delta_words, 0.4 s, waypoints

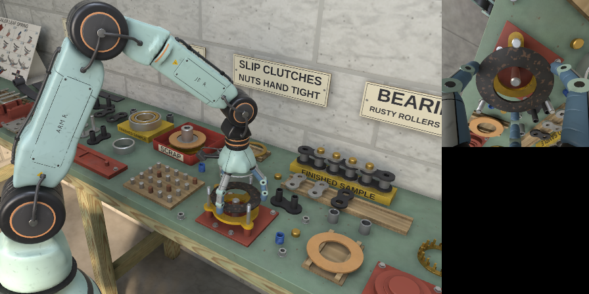R 43 620 844, 1 100 0, 58 -1 81, 126, tips 0 -73 147, 61 35 147, -61 34 147. Base. Camera 707, 0 49 87, 100 0 0

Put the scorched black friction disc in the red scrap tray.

R left 6 up 52 away 14 cw 2 close 15t500508501i488493502m512494502
